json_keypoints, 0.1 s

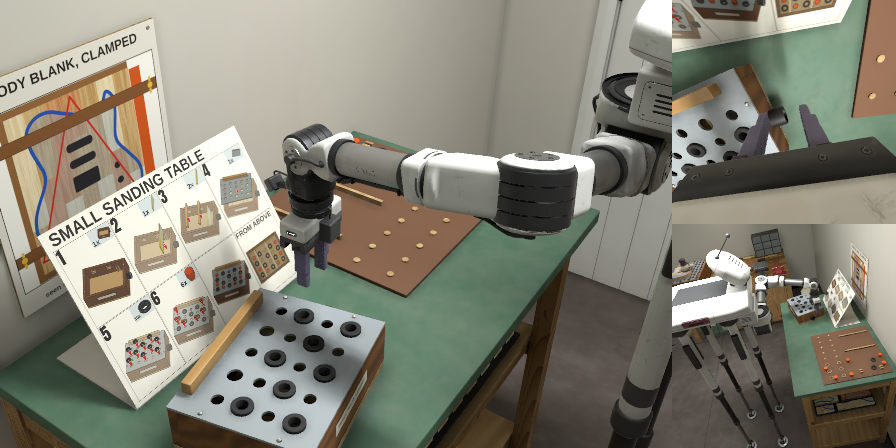R 625 315 974, 0 1 -100, 7 -100 -1, 43. Base. Camera 19 1117 1758, 47 -68 -57, -82 -57 0
{"arm": {"points": [625.1, 314.6, 1094.3, 623.1, 346.7, 974.5, 627.5, 284.3, 974.1]}, "base": [0.0, 0.0, 0.000]}

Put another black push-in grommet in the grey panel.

{"arm": {"points": [648.2, 263.8, 1088.8, 649.3, 295.9, 969.0, 647.6, 233.3, 968.6]}, "base": [-0.1, 0.0, 0.000]}
